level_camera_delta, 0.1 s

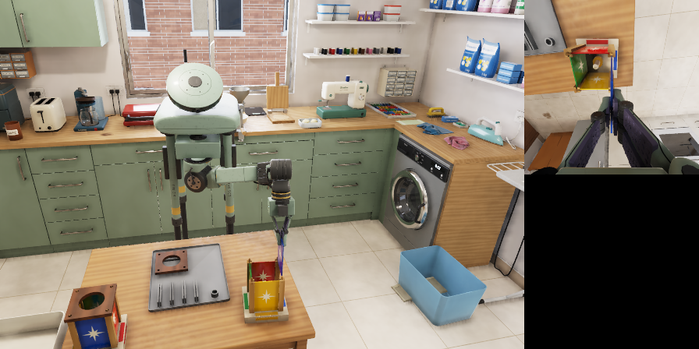R 79 757 1056, 3 97 -25, 99 -1 11, 2. Base. Camera 1803, 1 43 90, 100 -2 0

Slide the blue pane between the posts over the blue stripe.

R500503500500500500498 B500500500
